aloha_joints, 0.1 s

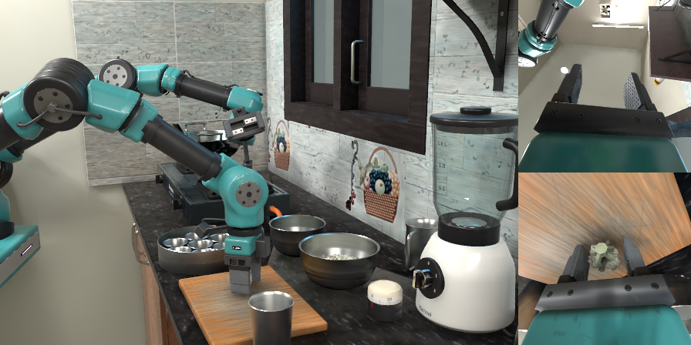R joints 2 54 75 -26 53 34, 750 -319 33, 0 0 -100, 35 94 0, 55. L joints -9 57 53 85 78 -125, 764 -58 319, 1 -98 19, 96 6 26, 66. Camera 725 -1323 465, 6 98 -20, 100 -6 -2
[-0.156, 1.000, 0.932, 1.480, 1.366, -2.177, 0.71, 0.038, 0.934, 1.315, -0.445, 0.931, 0.599, 0.59]

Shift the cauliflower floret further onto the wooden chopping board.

[-0.156, 1.000, 0.932, 1.480, 1.366, -2.177, 0.71, 0.037, 0.932, 1.314, -0.444, 0.933, 0.598, 0.58]
